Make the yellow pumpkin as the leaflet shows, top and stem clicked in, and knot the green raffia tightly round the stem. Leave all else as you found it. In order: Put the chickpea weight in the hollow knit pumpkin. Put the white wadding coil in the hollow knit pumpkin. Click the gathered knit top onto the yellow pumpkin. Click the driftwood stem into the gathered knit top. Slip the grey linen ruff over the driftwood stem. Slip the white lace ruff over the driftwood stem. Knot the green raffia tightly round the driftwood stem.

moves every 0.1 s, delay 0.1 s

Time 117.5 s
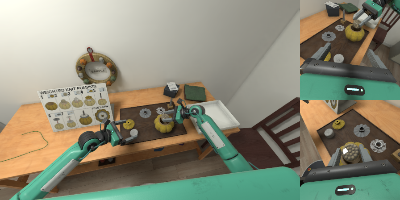C547 R523660361424560526533500594053e603646264 L471647332572544553560500420110e372637233

R500515498
R500514499
R500509499
hold
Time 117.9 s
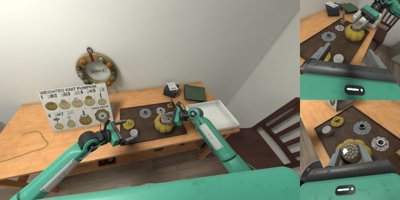C547 R523666361424560526533500595053e602647262 L471647332572544553560500420110e372637233

hold
hold
R501499499500500500515
hold
R500499499
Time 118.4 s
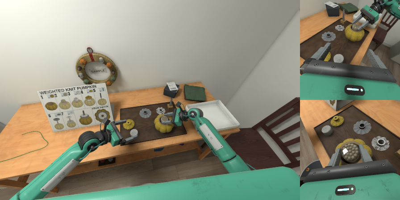C547 R523666361424560526533500594068e602647262 L471647332572544553560500420110e372637233

hold
hold
hold
R503494499 L501503500500502501461
R507488498500500501500 L501507502499506502500
